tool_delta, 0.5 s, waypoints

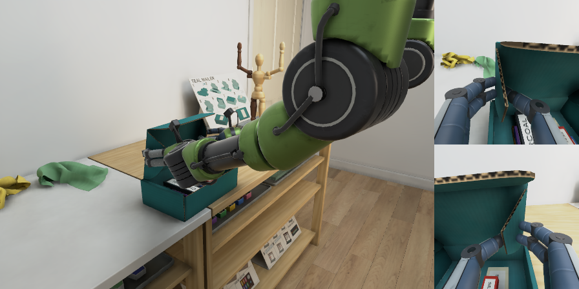R -53 282 883, -82 19 54, 55 0 84, 6, tips 0 2 141, 12 28 146, -12 22 146. L -163 280 747, -68 24 69, 71 0 70, 1, tips 0 -5 141, 12 -24 146, -12 -22 146. Base. Camera 436, 0 32 95, 100 1 0

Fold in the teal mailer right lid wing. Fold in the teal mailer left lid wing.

R471499482508522500494t500505497i500485497m500489497 L473504481492518501499t500495497i500514496m500509497 B500500500
